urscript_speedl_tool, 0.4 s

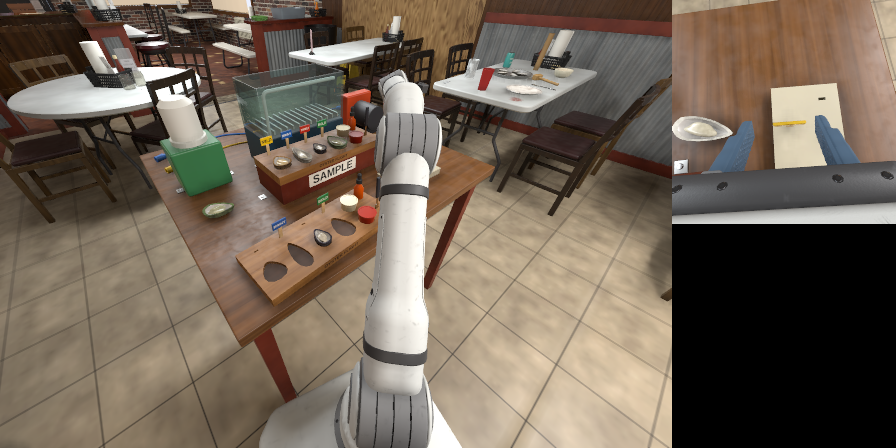R 258 383 836, 45 82 34, 60 0 -80, 64. Base. Camera 498, 0 68 74, 100 0 0

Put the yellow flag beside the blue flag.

speedl(in_tool([-0.020, 0.014, 0.046, 0.00, 0.14, 0.00]), a=5)
rq_move(107)
set_base([0.000, 0.000, 0.000])
